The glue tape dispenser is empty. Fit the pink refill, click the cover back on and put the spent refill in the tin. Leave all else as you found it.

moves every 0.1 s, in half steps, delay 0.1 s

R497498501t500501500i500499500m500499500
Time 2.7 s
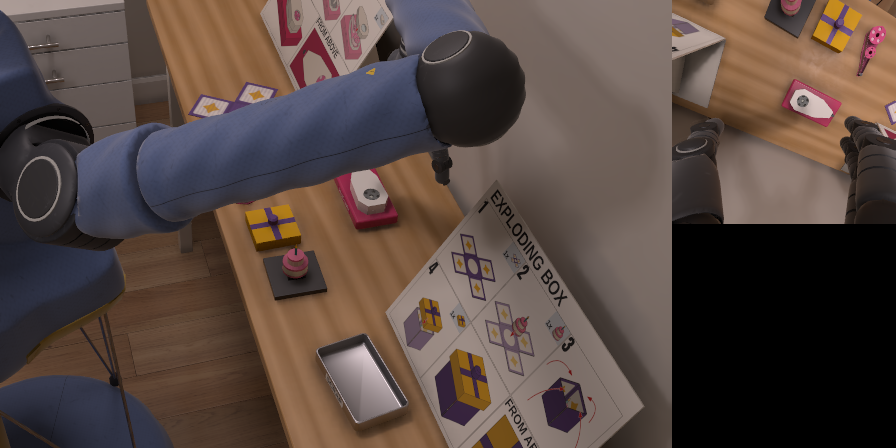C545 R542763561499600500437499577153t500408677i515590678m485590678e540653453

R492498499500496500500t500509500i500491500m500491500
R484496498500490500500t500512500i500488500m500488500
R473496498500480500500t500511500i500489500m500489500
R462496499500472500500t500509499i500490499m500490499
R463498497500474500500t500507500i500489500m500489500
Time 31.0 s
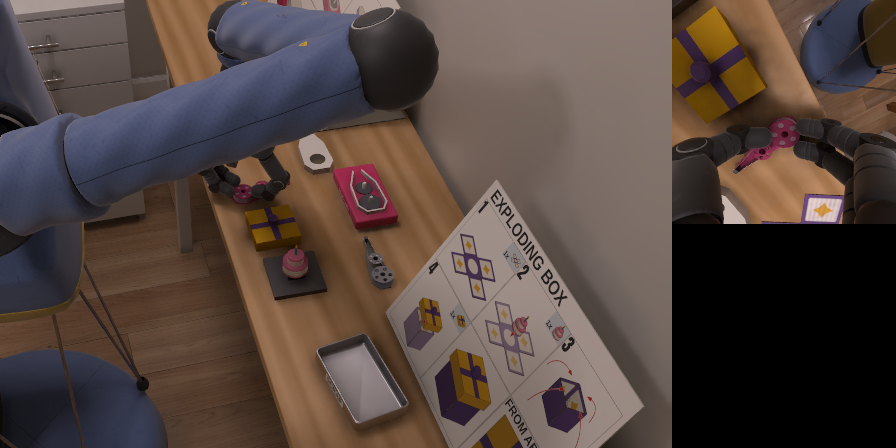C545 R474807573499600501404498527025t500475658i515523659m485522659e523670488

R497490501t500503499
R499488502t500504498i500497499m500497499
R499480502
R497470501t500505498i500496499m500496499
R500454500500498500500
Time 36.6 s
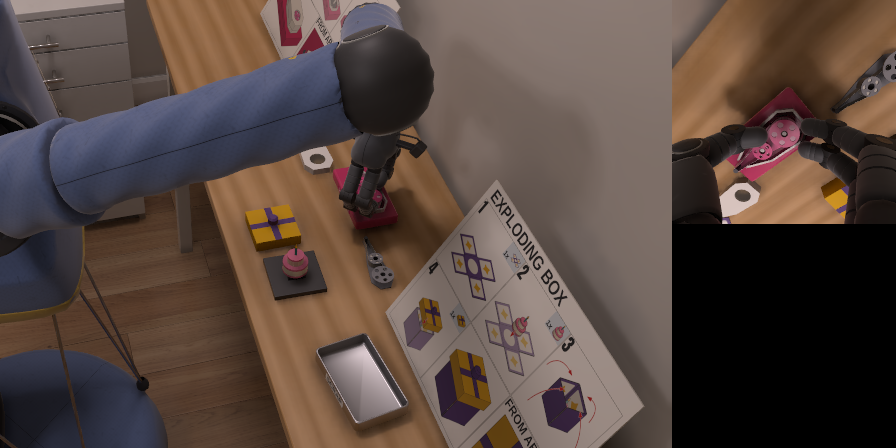C545 R532800567501600502455502411038t500469658i515529660m485529660e519663469

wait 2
R497496501
R498490499
R498484499
R497476501
R499466504
R499460502497500501500
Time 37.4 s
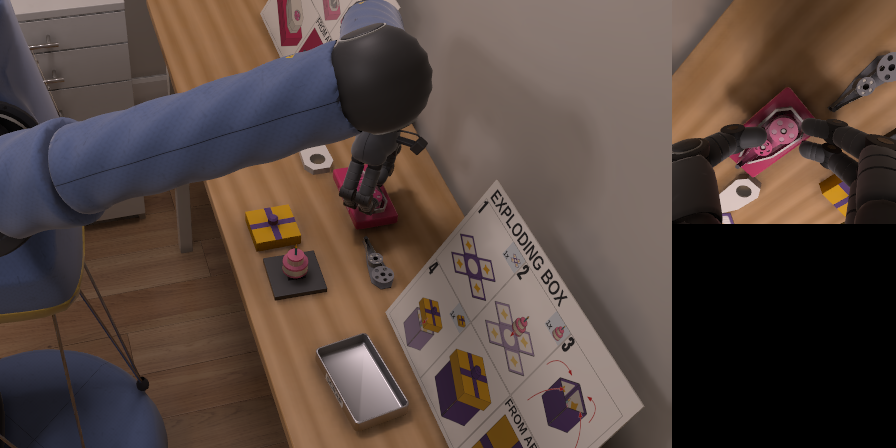C545 R531797567501600502455502411039t500468658i515529660m485530660e518661468

R497464501
R497472501497500501500
hold
hold
hold
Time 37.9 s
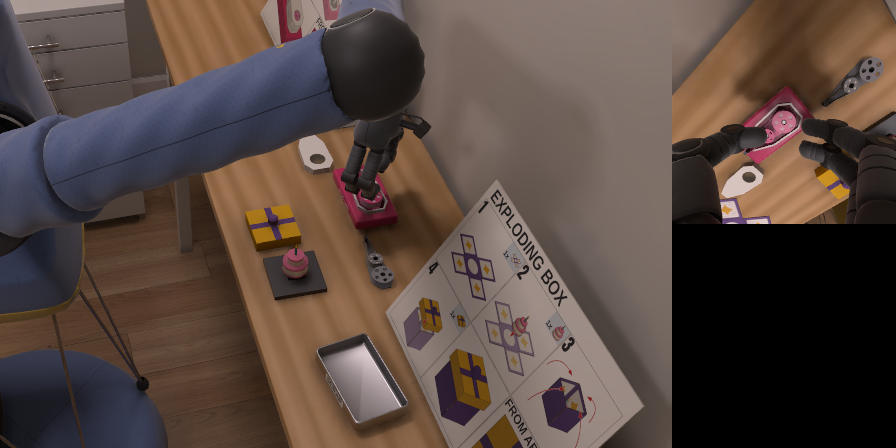C545 R532790567500600500455500411039t500468658i515530660m485530660e515657467

hold
hold
hold
R497496503
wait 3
Rt500499502i500501501m500501501
Rt500490511i500512510m500512510
Rt500471519i500533519m500533519
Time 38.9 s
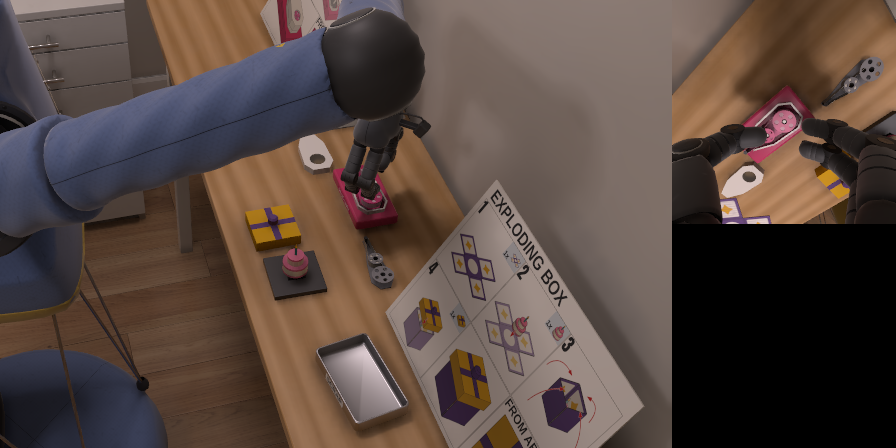C545 R531790567500600500455500411040t500468659i515530661m485530661e515657468

Rt500453518i500550517m500550517
Rt500452508i500544509m500544509
Rt500471501
Rt500484497i500514498m500514498
hold
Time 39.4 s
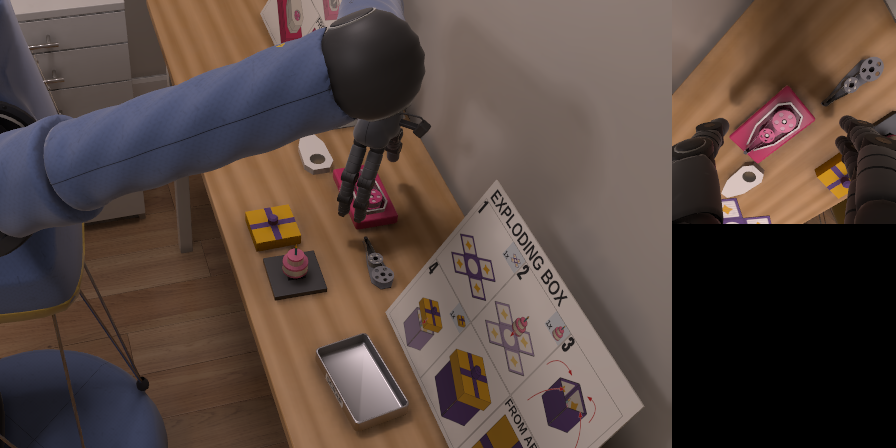C545 R531790567500600500455500411150t500413678i515585680m485585680e515657468

hold
R487498517500508500500t500506499i500494499m500494499
R477498534500520500500t500512500i500489500m500488500e504504529
R461498552498532499500t500512500i500489500
R449496567498542499500t500510499i500489499m500490499
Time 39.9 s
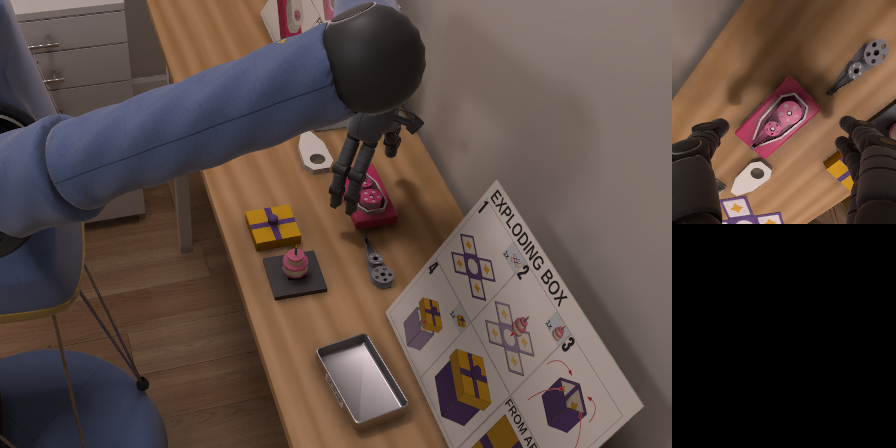C545 R528790572500600500446500416141t500418677i515581679m485581679e516657471

R444498575500548500500t500507499i500490499m500490499
R443500577500552500500t500506500i500489500m500489500
R443498577500552500500t500505500i500488500m500488500e508516571
R443500579502550501500t500506500i500488500m500488500e505516572
R445514571502544501500t500507500i500488500m500488500
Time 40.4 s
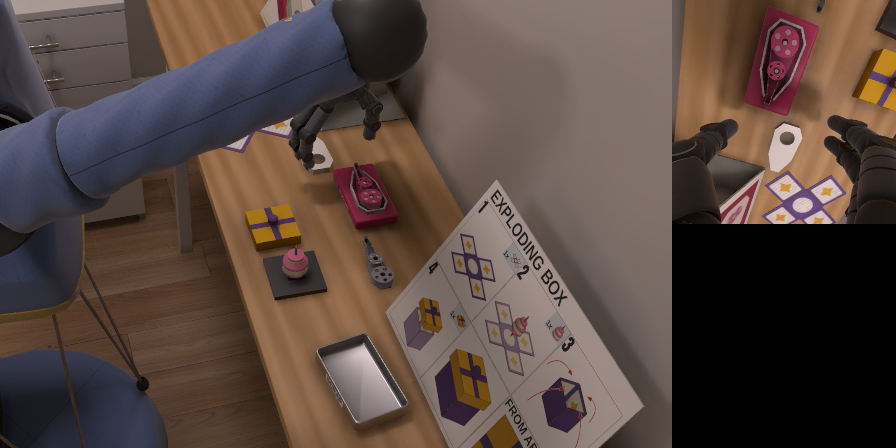C545 R513790592500600499413499450114t500428677i515565678m485565678e518660489

R455528558500536500500t500508500i500488500m500488500
R474536535500522500500t500509500i500488500m500488500
R493534512t500509500i500488500m500488500
R498520499502500501500t500509500i500495500m500495500
Rt500509500i500495500m500495500
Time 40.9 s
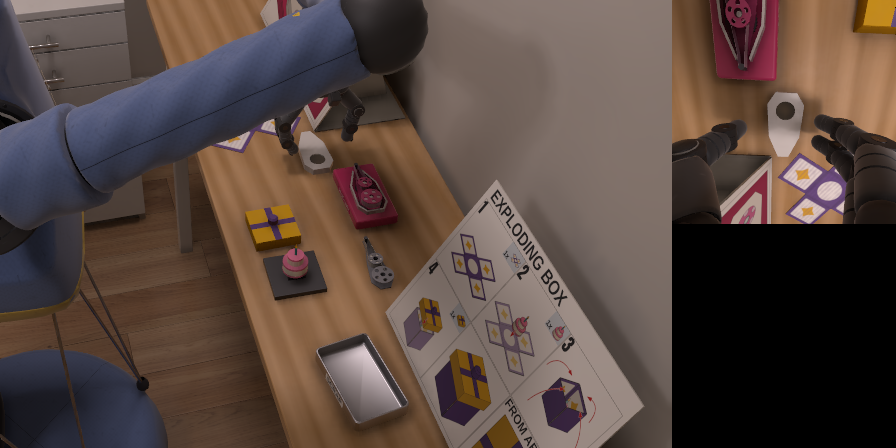C545 R506798603499600499404499471085t500440677i515547678m485548678e520668503

R497498501t500509500i500497500m500497500
Rt500511500
Rt500502500i500497500m500497500
Rt500502500i500499500m500499500
Rt500502500i500498500m500498500
Rt500506500i500496500m500496500
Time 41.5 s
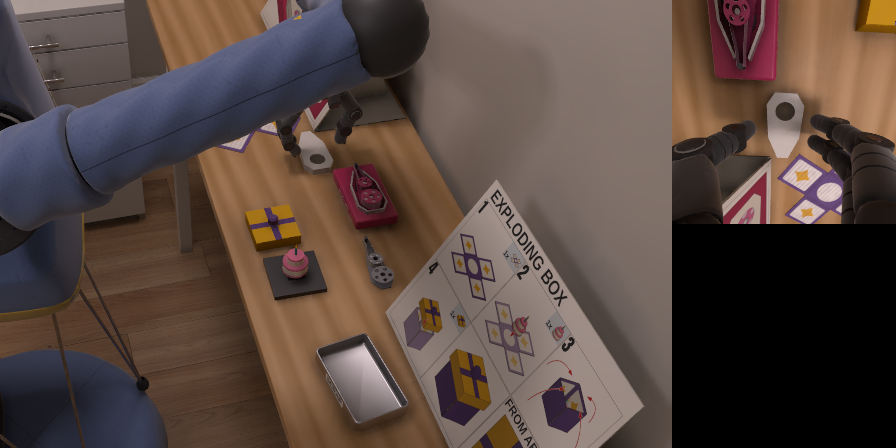C545 R506798603499600500404499471070t500451677i515543678m485544678e520669503

Rt500501500i500499500m500499500
R497506501t500501500i500501500m500501500
R497514501
R497522501
R497526501
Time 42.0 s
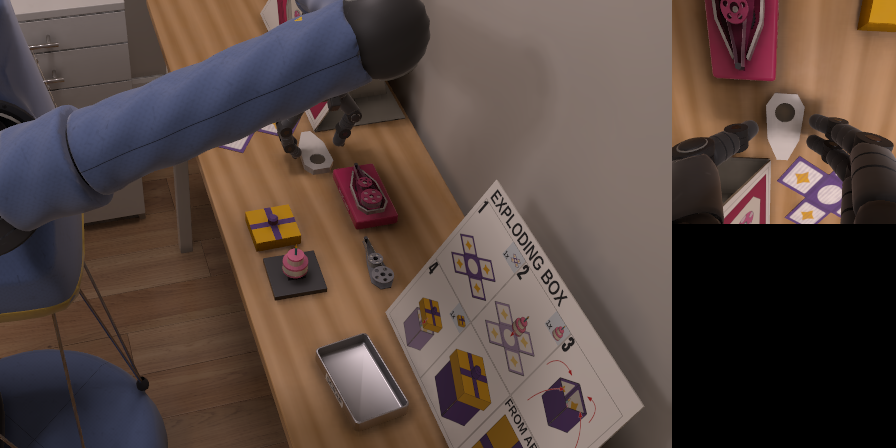C545 R506800603499600500404499471066t500454677i515542678m485543678e521670503

R497524501
R497516501
hold
R497502501500500500500
Ri500501500
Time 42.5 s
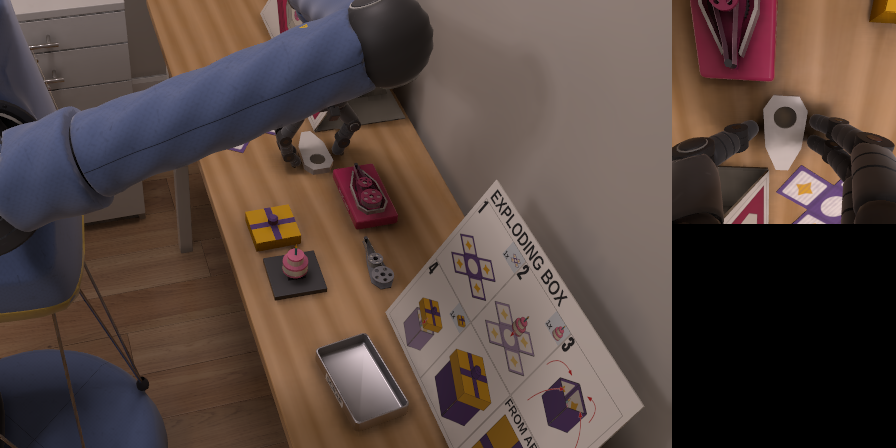C545 R506805603499600500404498471066t500455677i515543678m485543678e522673504

hold
Rt500504500i500496500m500496500
Rt500505500i500495500m500495500
hold
Rt500505500i500495500m500495500
Rt500505500i500495500m500495500
Rt500505500i500495500m500495500
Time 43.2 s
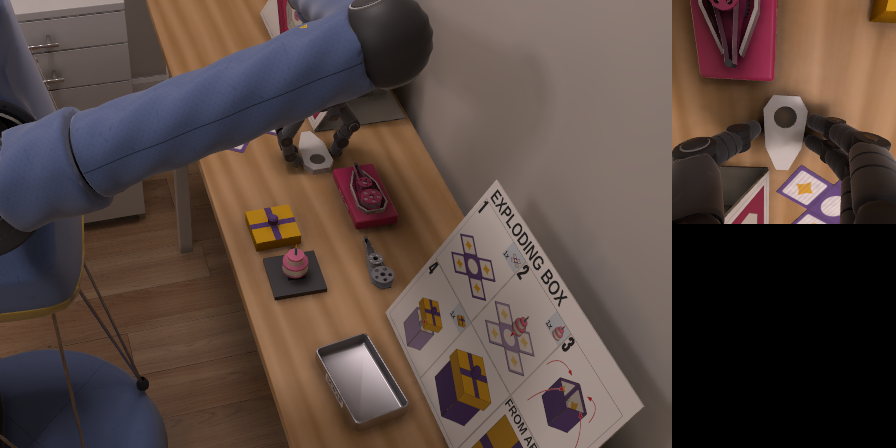C545 R506805603499600500404499471059t500458677i515538678m485539678e522673504

Rt500505500i500495500m500495500
Rt500505500i500495500m500495500
Rt500505500i500495500m500495500
Rt500501500i500501500m500495500
Rt500502500i500499500m500499500
Rt500509498i500494499m500495499
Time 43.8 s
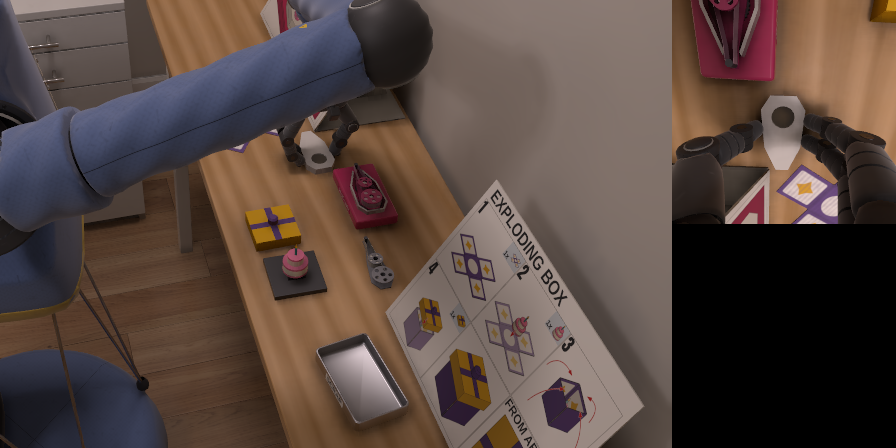C545 R506805603499600500404499471051t500461677i515534678m485534678e522673504

Rt500517495i500488497m500490497
Rt500522494i500484496m500485496
Ri500484496
R497500501i500483496m500485496
R497498501
R497494501
R497492501
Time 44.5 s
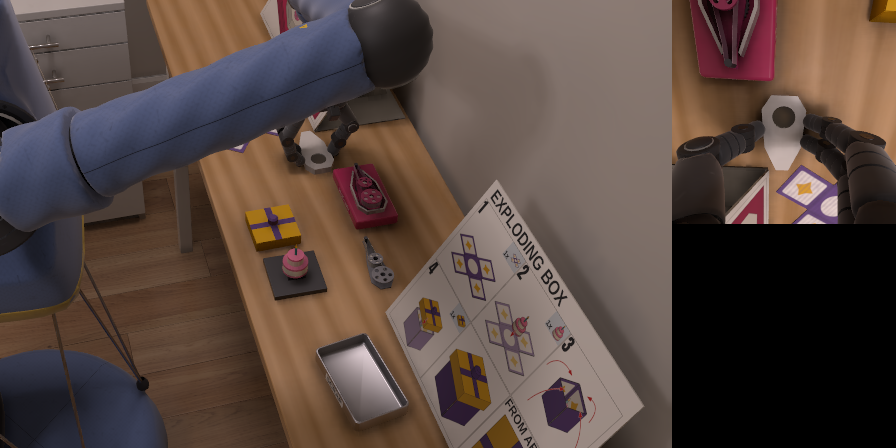C545 R506805603498600500404498471047t500464676i515534678m485533678e522673504

R497488501e496490500
R497484501
R497474501
R501462498
R509444488
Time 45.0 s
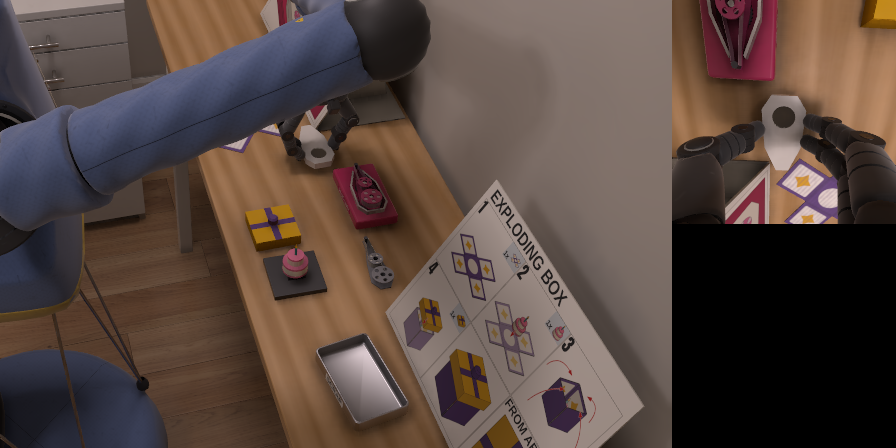C545 R506800602499600500404499471047t500464676i515534678m485533678e521670503

R521436472
R541454447
R557482427e501490423
R565496418e500494419
R563498417
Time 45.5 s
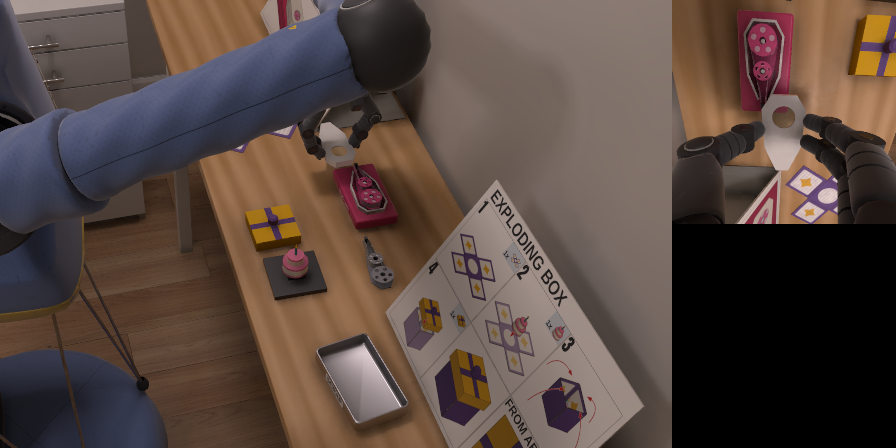C545 R517790589499600500404499471047t500464676i515534678m485533678e519663488

R557500423
R550504435498500499500
R533512459
R514518480
R502514494
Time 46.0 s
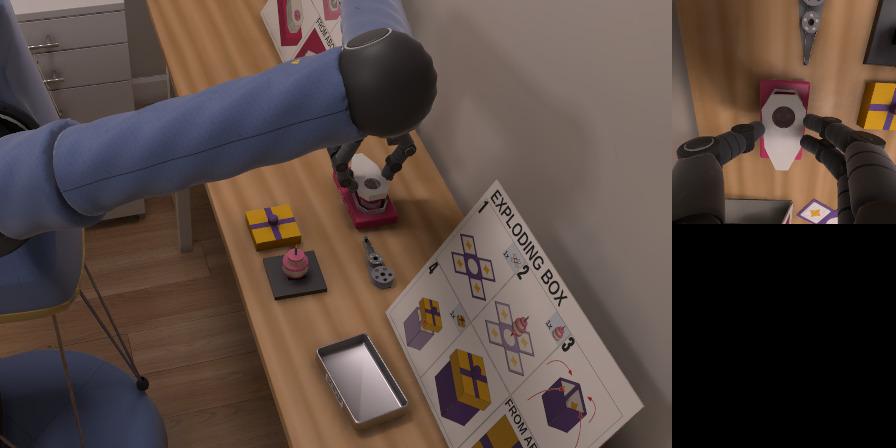C545 R530792572498600500404498471047t500464676i515534678m485533678e520665471

hold
hold
hold
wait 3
R497498503500502500500
R497500503498504499500
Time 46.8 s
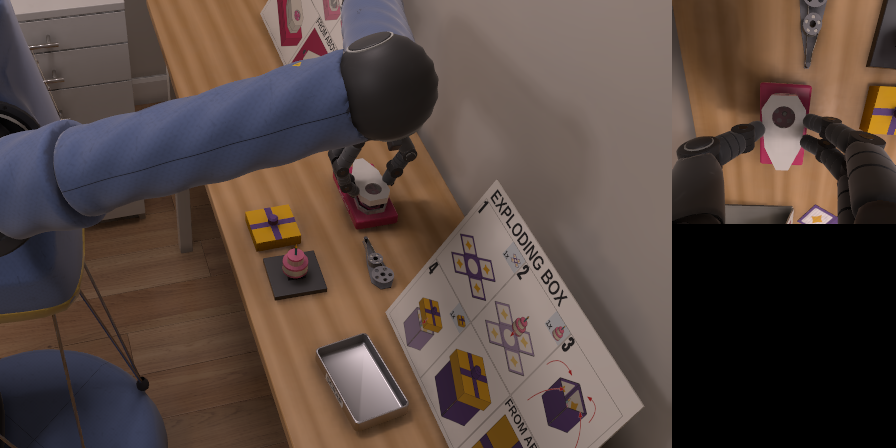C545 R530793571499600500404499471047t500464676i515534678m485533678e520666470

R495504502498504499500
R497506503
R497506501
R497506501e502504501
R497506501e502504501
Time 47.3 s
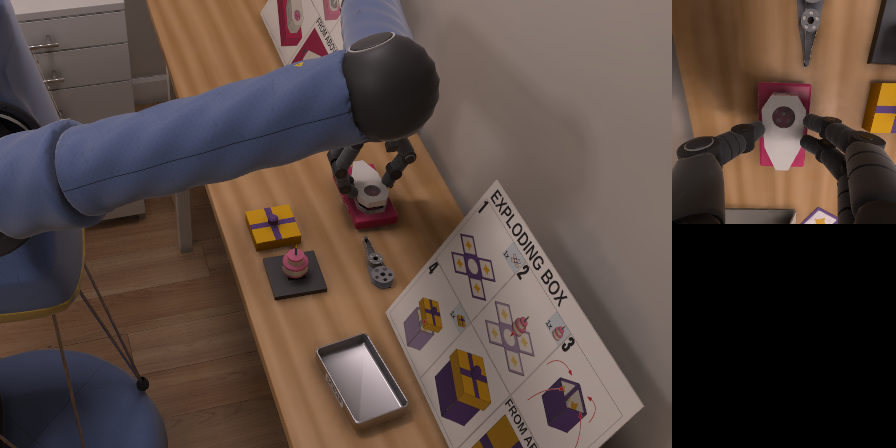C545 R530795572499600499404498473047t500464676i515534678m485533678e521667471

R497506501e504506501
R497506501
R497506501
R497510501
R499512502
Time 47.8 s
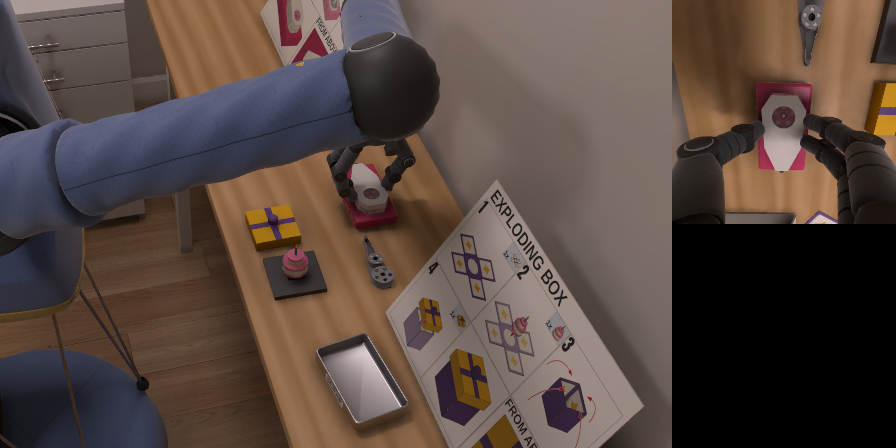C545 R530797572499600499404498473047t500464676i515534678m485533677e521667472

R499514502
R497516501
R497518501
R499520502
R499520502
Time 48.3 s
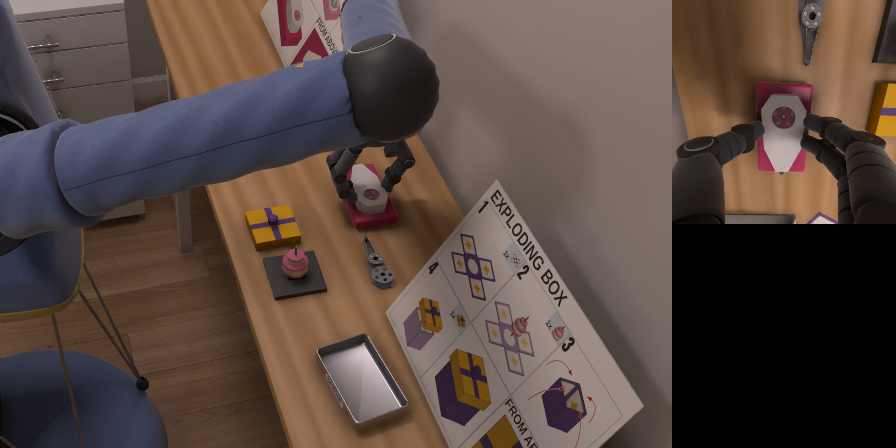C545 R530798572499600499404499473047t500464676i515533677m485533677e522668472

R499498502
hold
hold
hold
hold
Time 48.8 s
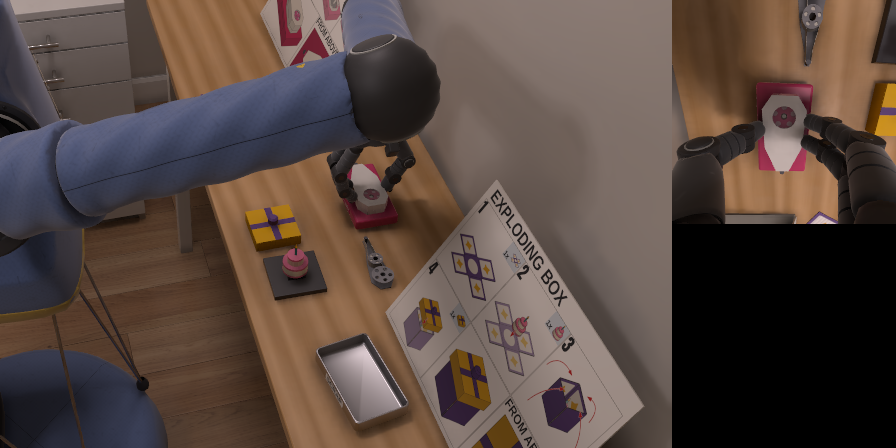C545 R530797572498600499404498473047t500464676i515534678m485533677e521668472

hold
R497502501
hold
hold
R497498501
R497492501
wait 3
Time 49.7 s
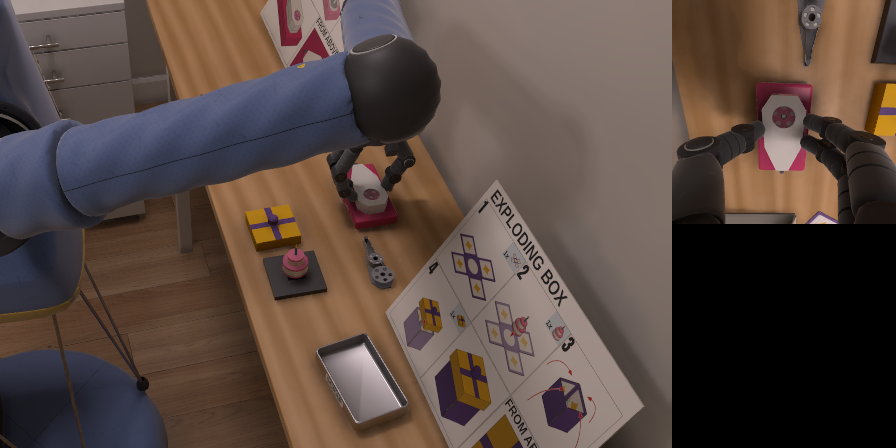C545 R530797572499600499404498473047t500464676i515534678m485533677e521668472

Rt500515496i500488497m500489497
Rt500505499i500496499m500496499
Rt500499500i500501500m500501500
Rt500498500i500502500m500502500
Rt500497500i500503500m500503500
Rt500496500i500504500m500504500
Rt500493500i500507500m500507500
Rt500495500m500507500
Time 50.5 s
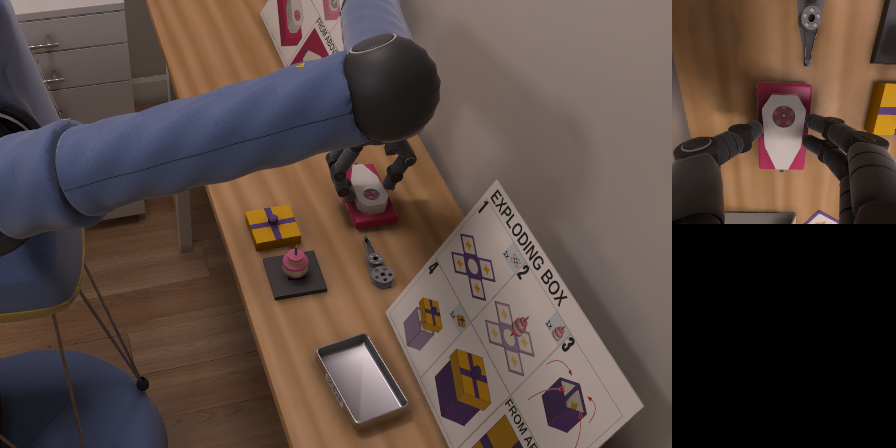C545 R530796572499600499404498473056t500459676i515538678m485537677e521667471

hold
hold
R497496501m500501501
R497494501i500501500
R497492501
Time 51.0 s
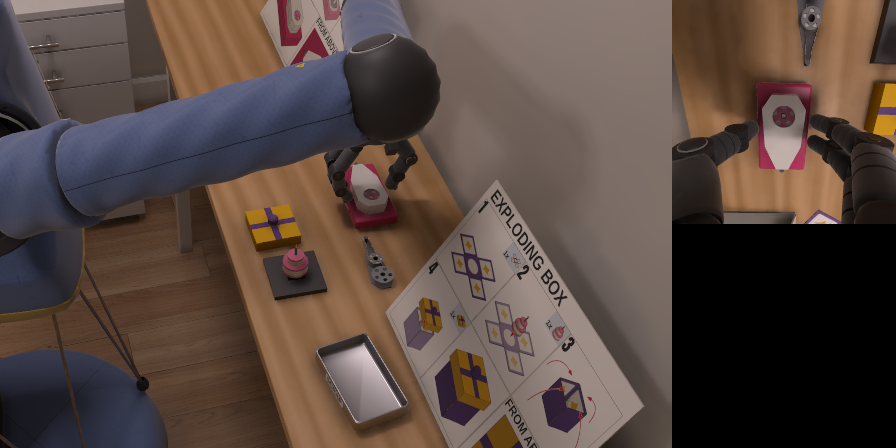C545 R530796572499600499404498473065t500455676i515543678m485543678e521667471

R497486501
R498478499
R499474491
R500472477
R504480444e488490442
